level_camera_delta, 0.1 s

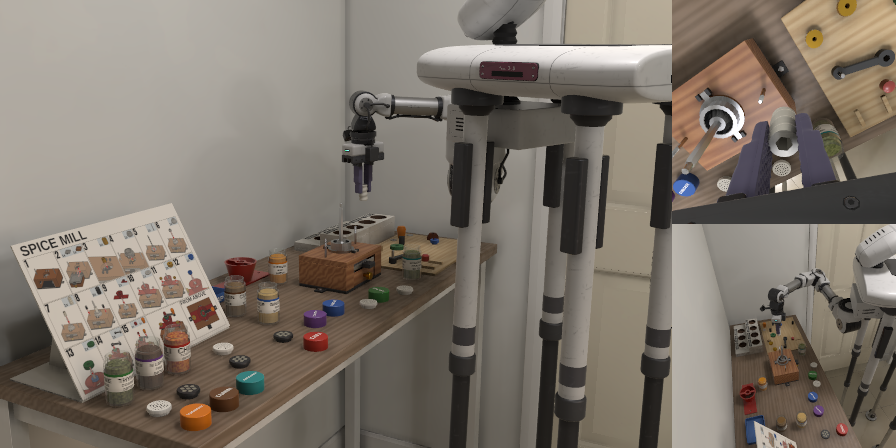R 71 391 2065, 0 100 0, 76 0 66, 20. Base. Camera 620, 0 23 97, 100 0 0

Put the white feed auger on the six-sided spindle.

R470476457500490500480
